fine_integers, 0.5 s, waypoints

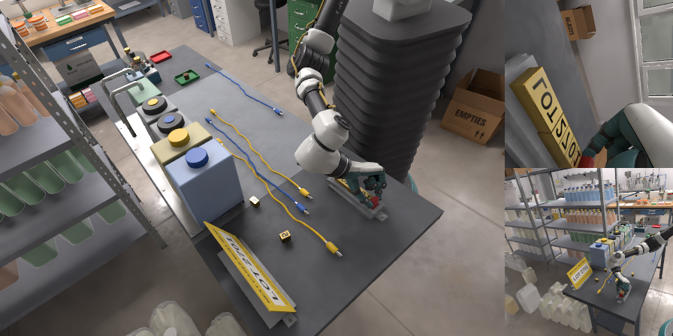R 480 -364 42, 60 22 -77, -35 94 0, 10, tips 14 29 124, 15 63 125, 6 45 62, -10 42 56, -22 41 51. Base. Camera 834 -702 685, -67 8 -74, 27 95 -14
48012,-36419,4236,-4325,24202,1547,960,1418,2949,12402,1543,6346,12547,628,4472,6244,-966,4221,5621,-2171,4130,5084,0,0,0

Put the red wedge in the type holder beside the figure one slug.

47910,-36513,5824,-4322,24236,1542,1415,1512,2706,12420,1555,6533,12519,628,4423,6841,-949,4078,6143,-2106,4034,5525,12,11,5
